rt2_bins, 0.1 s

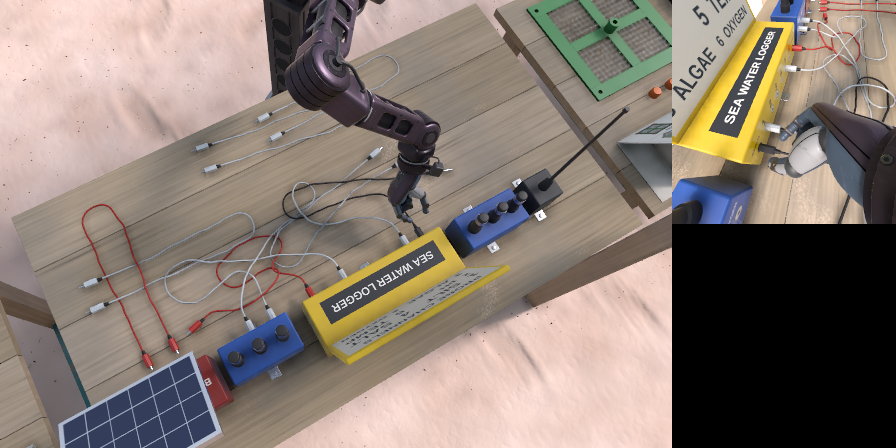R 423 -435 94, 68 -6 -73, -52 -75 -42, 15, tips 12 20 105, 13 59 105, 6 37 61, -8 34 53, -18 33 49. Base. Camera 416 -901 1231, -11 30 -95, 86 50 6

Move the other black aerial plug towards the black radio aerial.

0 128 128 128 128 128 128 207 128 128 128 128 128 128 128 128 128 128 127 129 128 128 128 128 128 128
